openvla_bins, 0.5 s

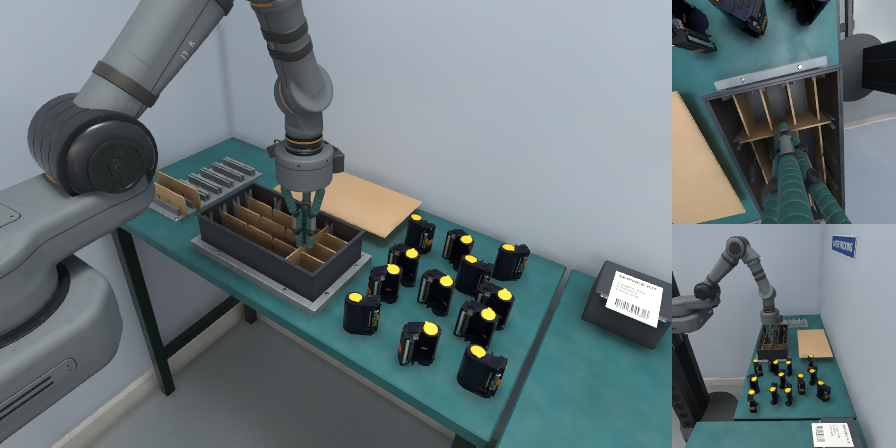R -61 30 879, -3 81 59, -9 58 -81, 7. Base. Camera 613, 4 -81 -58

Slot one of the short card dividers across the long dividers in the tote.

128 128 129 128 128 128 44 128 128 128
